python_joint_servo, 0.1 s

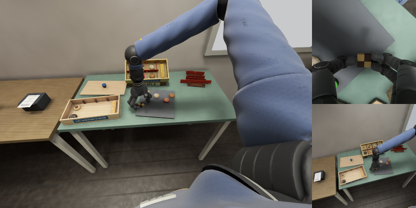R joints 111 34 -127 112 -62 7 66, 704 -188 13, -1 -1 -100, -15 99 -1, 32, tips 0 -27 158, 15 27 160, -15 28 160. Torso joints 636. Base. Camera 130 -39 632, 63 -29 -72, -42 -91 0
arm.servo_j([1.937, 0.588, -2.210, 1.958, -1.076, 0.124, 1.154])
arm.gripper.move(0.032)
arm.move_thumb(0.000, -0.027, 0.158)
arm.move_index(0.015, 0.027, 0.160)
arm.move_middle(-0.015, 0.028, 0.160)
torso.move(0.636)
base.move(0.000, 0.000, 0.000)

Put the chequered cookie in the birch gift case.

arm.servo_j([1.969, 0.594, -2.195, 1.968, -1.099, 0.154, 1.167])
arm.gripper.move(0.018)
arm.move_thumb(0.000, -0.025, 0.157)
arm.move_index(0.015, 0.024, 0.159)
arm.move_middle(-0.015, 0.024, 0.159)
